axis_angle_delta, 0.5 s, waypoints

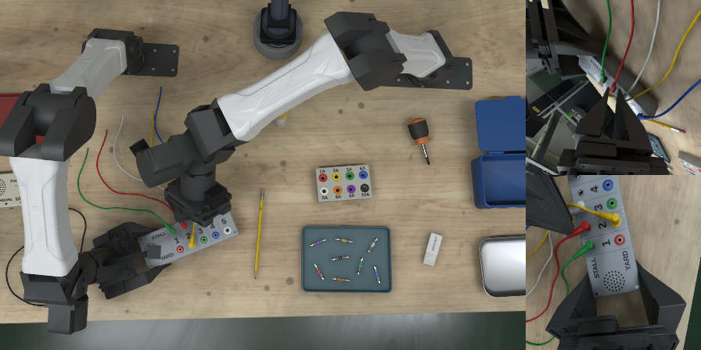R 441 -205 19, -18 48 -86, 92 38 2, 65. L 378 -162 61, 65 -5 -76, -56 64 -53, 15. Camera 453 -12 1000, -16 -1 -99, -5 100 0

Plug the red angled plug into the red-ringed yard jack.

right position: 0.0 0.0 0.0; rotation: 0.62 -0.09 0.78 0.5; gripper: 5.5
left position: 0.4 -0.4 -0.8
